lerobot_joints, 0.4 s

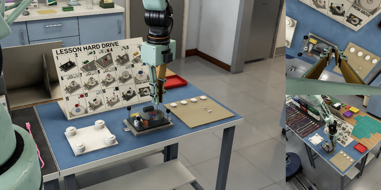R joints -13 57 97 -2 26 110, 822 179 81, 0 -2 -100, 100 -8 0, 14. Torso joints 288. Base. Camera -110 -517 665, 69 57 -44, 64 -77 0
{"j1.pos": -13.1, "j2.pos": 57.1, "j3.pos": 97.4, "j4.pos": -2.0, "j5.pos": 25.6, "j6.pos": 109.7, "grip.pos": 8, "t1.pos": 287.6, "forward.pos": 0.0, "left.pos": 0.0, "turn_left.pos": 0.0}

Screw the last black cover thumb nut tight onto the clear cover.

{"j1.pos": -12.8, "j2.pos": 57.1, "j3.pos": 97.6, "j4.pos": 0.0, "j5.pos": 25.4, "j6.pos": 146.2, "grip.pos": 5, "t1.pos": 287.6, "forward.pos": 0.1, "left.pos": 0.0, "turn_left.pos": 0.0}
